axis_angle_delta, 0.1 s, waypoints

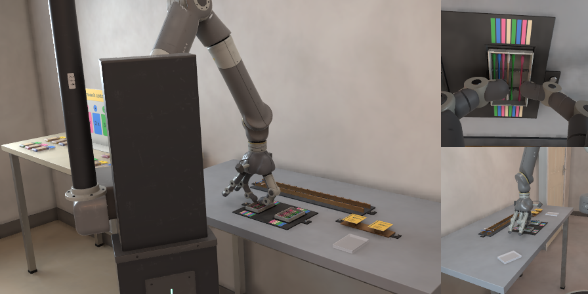R 260 -367 23, 1 1 -100, 88 48 2, 13, tips 0 -19 158, 30 122 159, 0 17 160, -30 124 157. Base. Camera -1118 135 580, 93 -26 -24, -28 -96 -5

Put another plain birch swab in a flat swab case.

position: 5.5 -3.1 2.5; rotation: 0.30 -0.95 0.06 0.8; gripper: 0.8; thumb: 0.0 0.2 0.0; index: 0.0 0.3 -0.2; middle: 0.0 -0.3 0.0; ring: 0.0 0.0 0.0
base: 0.1 0.0 0.0
